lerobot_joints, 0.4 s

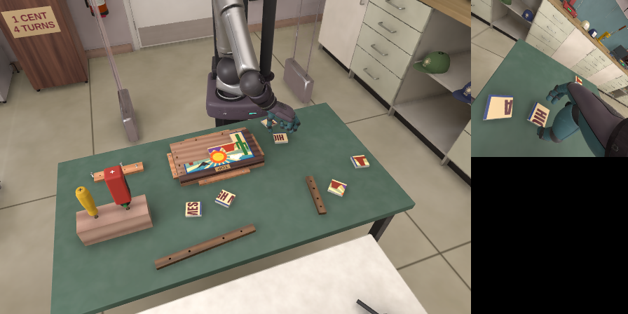R joints 31 6 45 123 41 52 -104, 341 177 900, 0 0 -100, -4 100 0, 59, tips 15 10 124, 24 83 125, 6 84 125, -10 40 66, -22 39 60. Torso joints 557. Base. Camera 1212 -4 1675, -69 1 -73, 2 100 0
{"j1.pos": 31.0, "j2.pos": 6.5, "j3.pos": 45.2, "j4.pos": 122.8, "j5.pos": 41.2, "j6.pos": 52.4, "j7.pos": -104.3, "grip.pos": 61, "thumb_x.pos": 14.9, "thumb_y.pos": 10.0, "thumb_z.pos": 124.2, "index_x.pos": 23.7, "index_y.pos": 83.4, "index_z.pos": 125.4, "middle_x.pos": 6.2, "middle_y.pos": 83.7, "middle_z.pos": 125.4, "ring_x.pos": -9.8, "ring_y.pos": 39.9, "ring_z.pos": 66.1, "little_x.pos": -21.6, "little_y.pos": 39.1, "little_z.pos": 59.6, "t1.pos": 556.6, "forward.pos": 0.0, "left.pos": 0.0, "turn_left.pos": 0.0}

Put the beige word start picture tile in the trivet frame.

{"j1.pos": 33.3, "j2.pos": 8.1, "j3.pos": 48.7, "j4.pos": 122.9, "j5.pos": 40.2, "j6.pos": 51.1, "j7.pos": -104.2, "grip.pos": 61, "thumb_x.pos": 15.0, "thumb_y.pos": 9.9, "thumb_z.pos": 124.4, "index_x.pos": 23.6, "index_y.pos": 84.0, "index_z.pos": 125.4, "middle_x.pos": 6.1, "middle_y.pos": 83.7, "middle_z.pos": 125.5, "ring_x.pos": -9.8, "ring_y.pos": 40.0, "ring_z.pos": 65.9, "little_x.pos": -21.4, "little_y.pos": 39.1, "little_z.pos": 59.3, "t1.pos": 556.4, "forward.pos": 0.0, "left.pos": 0.0, "turn_left.pos": 0.0}
